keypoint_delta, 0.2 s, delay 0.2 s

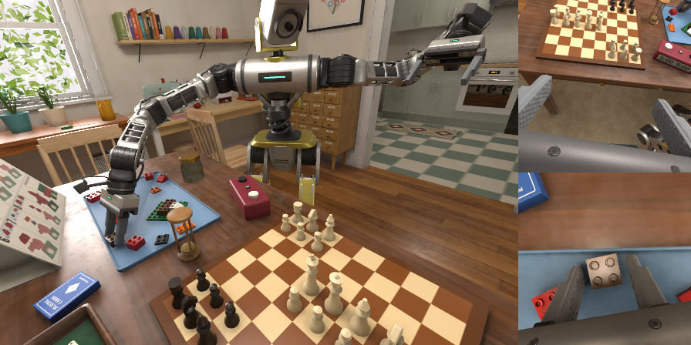R -411 402 495, -25 91 -34, -80 0 60, 46. L 438 76 637, -62 61 -49, -59 4 81, 110. Base. Camera 428, -3 43 90, 100 6 0

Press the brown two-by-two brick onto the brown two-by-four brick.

R500499500479500516520500484 B500500500
